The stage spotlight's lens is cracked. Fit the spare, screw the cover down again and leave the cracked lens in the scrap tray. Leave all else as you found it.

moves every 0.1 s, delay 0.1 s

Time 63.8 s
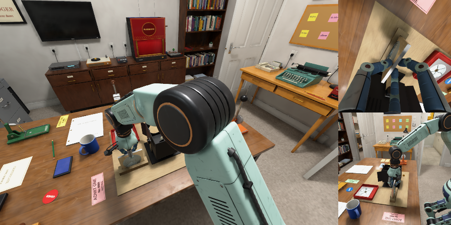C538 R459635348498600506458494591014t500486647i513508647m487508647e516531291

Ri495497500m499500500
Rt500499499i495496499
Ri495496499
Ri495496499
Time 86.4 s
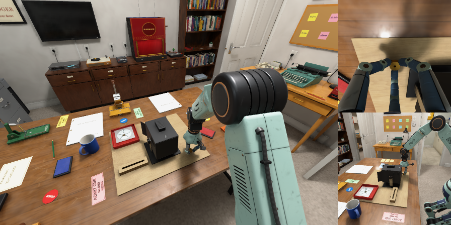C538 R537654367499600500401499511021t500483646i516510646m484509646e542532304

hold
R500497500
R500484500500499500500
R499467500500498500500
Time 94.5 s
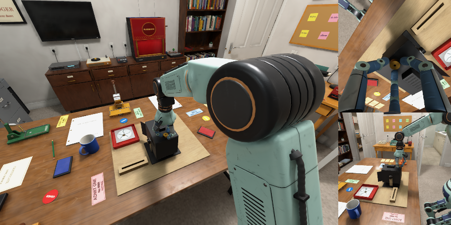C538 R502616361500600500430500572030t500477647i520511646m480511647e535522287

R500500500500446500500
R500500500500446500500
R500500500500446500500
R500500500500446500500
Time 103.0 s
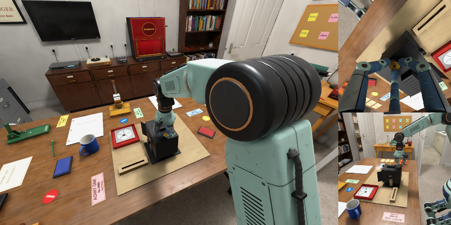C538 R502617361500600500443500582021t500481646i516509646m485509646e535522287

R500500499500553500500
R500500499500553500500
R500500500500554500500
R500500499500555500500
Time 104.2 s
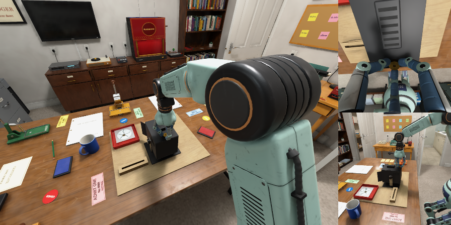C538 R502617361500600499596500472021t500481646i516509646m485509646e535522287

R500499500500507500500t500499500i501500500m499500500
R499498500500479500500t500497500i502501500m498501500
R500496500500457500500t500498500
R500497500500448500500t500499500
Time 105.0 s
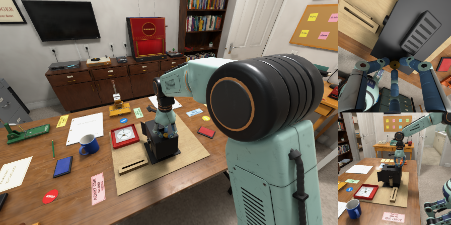C538 R502616361500600500583500556027t500478646i519511646m481511646e535522287

R500500500500446500500
R500500500500446500500
R500500500500446501500
R500500500500447501500
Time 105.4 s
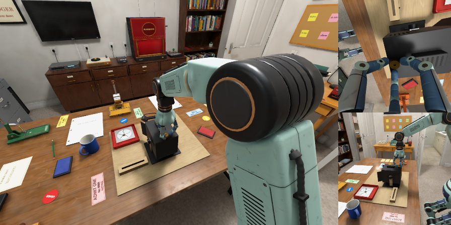C538 R502616361500600500515500599029t500477646i519511646m480511646e535522287

R500500500500447500500
R500500500500446500500
R500500500500446500500
R500500500500445500500
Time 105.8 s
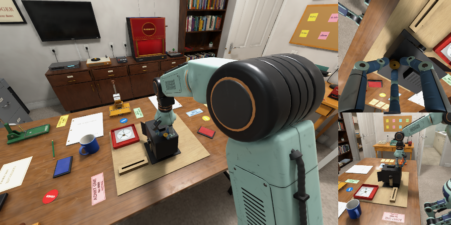C538 R502616361500600500438500578029t500477646i519511646m480511646e535522287

R500500500500446500500
R500500500500447500500
R500500500500446500500
R500500500500446500500
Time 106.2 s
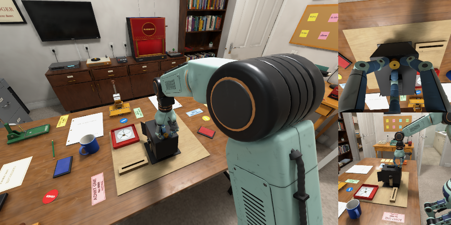C538 R502615361500600500400500508029t500477646i519511646m480511646e535522287

R500500500500446500500
R500500500500446500500
R500500500500446500500
R500500500500446500500
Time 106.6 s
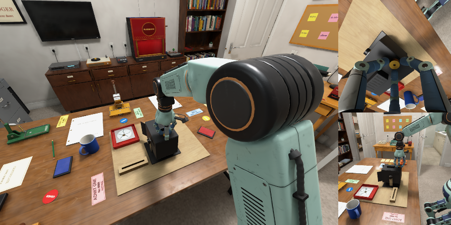C538 R502615361500600500426500432029t500477646i519511646m480511646e535522287

R500501500500450500500t500504500i496498500m504498500
R500502500500470500500
R500504500500489500500m504498500
Rt500504500i496498500m504498500
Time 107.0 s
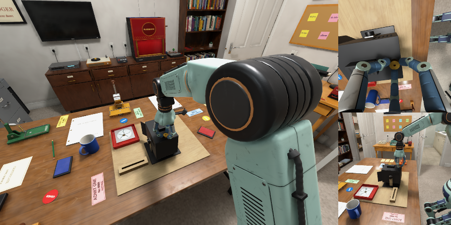C538 R502616361500600500476500403023t500480646i517510646m483510647e535522287

Rt500501500i497498499m503498499
Rt500504498i493496496m507496496
Rt500505497i492496495m508495495
R500501500500504500500i493496496m508496496
R500500500500523500500
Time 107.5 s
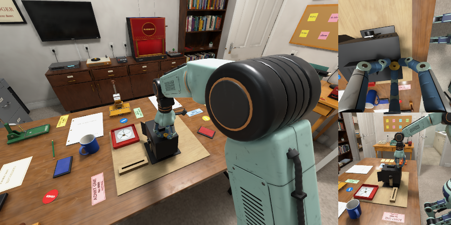C538 R502617361500600500475500403021t500481646i516509646m484509646e535522288

R500499500500544500500
R500500500500553500500i493497497m507496497
R500500500500554500500
R501500500500553500500
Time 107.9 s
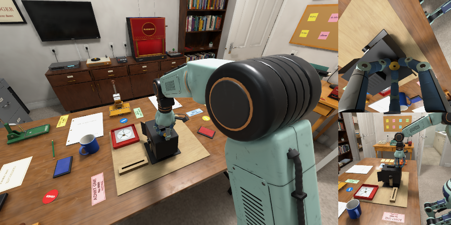C538 R502617361500600500422500437021t500481646i516508646m485509646e535522287

R501500500500554500500
R500500500500554499500
R500500500500554499500
R500500500500554500500
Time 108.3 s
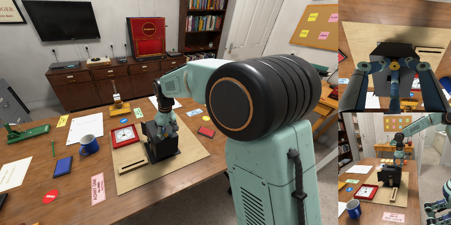C538 R502617361500600500401500514021t500482646i516509646m485509646e535522287

R500500500500554500500
R500500500500554500500i492497497m506494496
R500500500500554500500
R500500500500554500500
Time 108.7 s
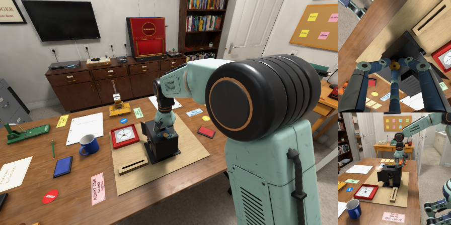C538 R502617361500600500443500582021t500481646i516509646m484509646e535522287

R500500500500554500500
R500499500500554500500
R500499500500554500500
R500500500500554500500
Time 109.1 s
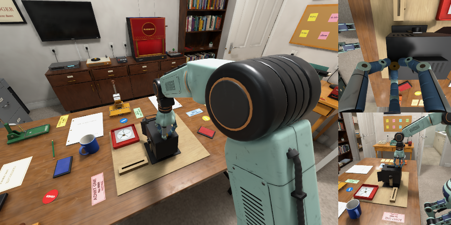C538 R502617361500600500522500598021t500481646i516509646m484508646e535522288

R500500499500553500500
R500500499500554499500i493497497m507496497
R500500500500554499500
R500500500500554500500
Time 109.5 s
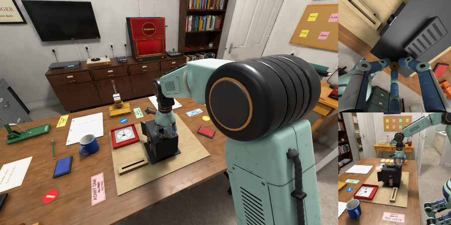C538 R502617361500600500586500550021t500481646i516509646m484509646e535522287

R500500500500554500500
R500500500500555500500
R500499500500550499500t500504499i495498498m505497498
R500499500500530499500t500501499i498499499m502499499
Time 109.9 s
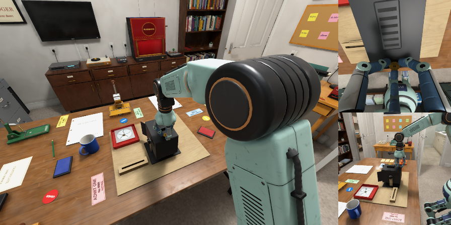C538 R502617361500600500596500471021t500481646i516509646m484509646e535522288

R500499500500506500500t500499500i501501500m499500500
R500497500500479501500t500497500i502501500m498501500
R500496500500457500500t500498500
R500497500500447500500t500499500
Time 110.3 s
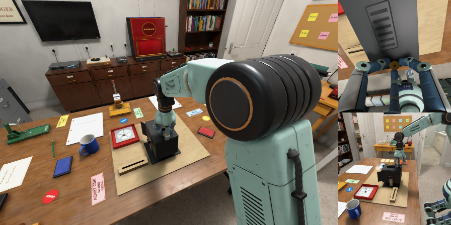C538 R502616361500600500597500477025t500479646i517510646m482510646e535522288

R500499500500446500500i502501500m499501500
R500500500500447501500t500499500m499501500
R500500500500446501500m499501500
R500500500500446500500m499501500
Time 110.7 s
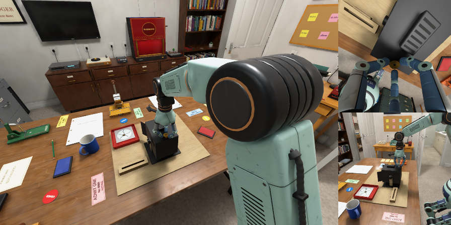C538 R502615361500600500583500556028t500478646i519511646m481511646e535522287

R500500500500447500500t500499500
R500500500500446500500t500499501
R500500500500446500500
R500500500500446500500
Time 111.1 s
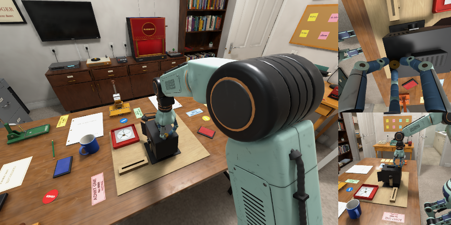C538 R502615361500600500515500599029t500477646i519511646m480511646e535522287

R500500500499446500500
R500500500499446500500
R500501500500446501500
R500500500500447501500
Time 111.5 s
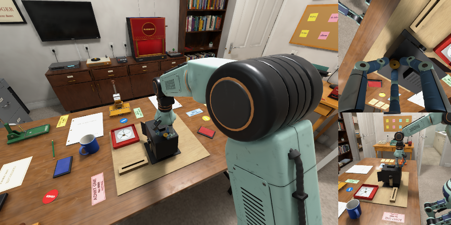C538 R502616361500600500438500579030t500477647i519511646m480511646e535522287

R500500500500446500500
R500500500500445500500
R500500500500445500500
R500500500500446500500
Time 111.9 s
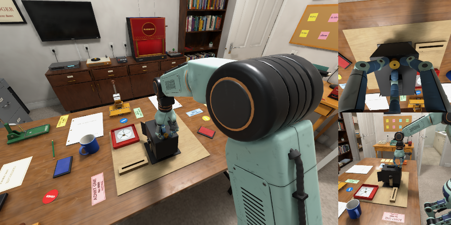C538 R502616361500600500400500508030t500477647i519511646m480511646e535522287

R500500500500447500500
R500500500500446500500
R500500500500446500500
R500500500500446501500
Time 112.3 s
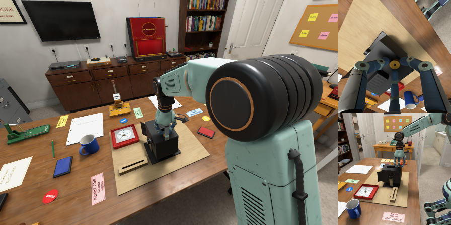C538 R502616361500600500427500432030t500477647i519511646m480511646e535522287

R500500500500450501500t500505500i497498500m504498500
R500502500500469500500
R500504500t500505500i497498500m504498500
R500504500t500503500i496498500m504497500
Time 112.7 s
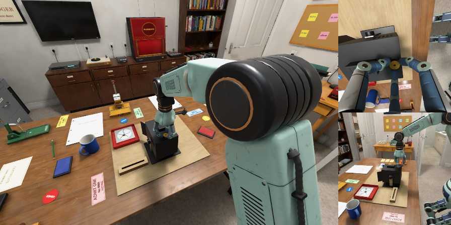C538 R502616361500600499476500403023t500481647i517510646m483510647e535522287

Rt500502499i498499499m502498499
Rt500506497i494497497m506496496
Rt500507496i492496496m508495495
Rt500507497
Ri493496497
R500500500500512500500
